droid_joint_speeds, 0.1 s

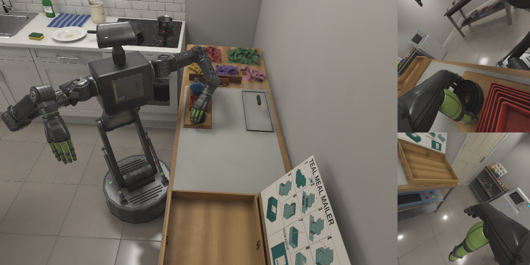R joints 92 72 -48 107 -98 101 -150, 433 -373 309, 0 0 -100, 100 0 0, 96, tips 15 -12 123, 21 106 124, 4 106 125, -13 107 122, -28 104 102. L joints 109 112 -114 129 111 -66 -59, 256 338 49, 3 0 -100, -32 95 -1, 87, tips 15 4 125, 21 -99 126, 4 -97 125, -13 -94 121, -28 -96 107. Torso joints 412. Base. Camera 1324 -383 1140, -60 41 -69, 53 85 5

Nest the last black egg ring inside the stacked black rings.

[0.00, 0.00, 0.00, 0.00, 0.00, 0.00, 0.00, 0.00, 0.000, 0.000, 0.000, 0.000, 0.000, 0.000, 0.000, 0.000, 0.000, 0.000, 0.000, 0.000, 0.000, 0.000, 0.000, 0.03, 0.00, 0.17, 0.03, 0.08, -0.13, 0.09, 0.02, -0.002, 0.030, -0.006, 0.000, -0.026, -0.011, 0.000, -0.033, 0.000, 0.000, -0.036, 0.000, 0.000, -0.022, -0.011, 0.000, 0.000, 0.000, 0.00]
